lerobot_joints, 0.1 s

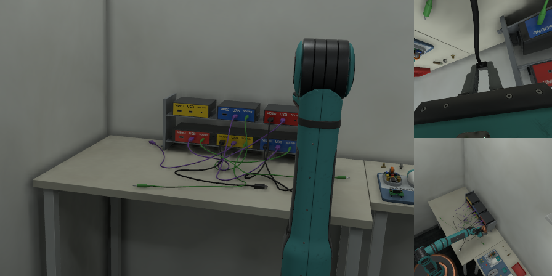R joints -4 -5 116 -41 28 54, 738 -27 137, 71 -27 -65, 35 94 0, 19. Camera -1082 0 565, 95 20 -25, 21 -98 4
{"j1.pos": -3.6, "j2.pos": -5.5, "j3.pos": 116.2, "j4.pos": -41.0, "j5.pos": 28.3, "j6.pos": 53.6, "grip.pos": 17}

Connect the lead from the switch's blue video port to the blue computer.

{"j1.pos": -6.8, "j2.pos": -9.5, "j3.pos": 114.0, "j4.pos": -28.2, "j5.pos": 29.8, "j6.pos": 36.6, "grip.pos": 0}
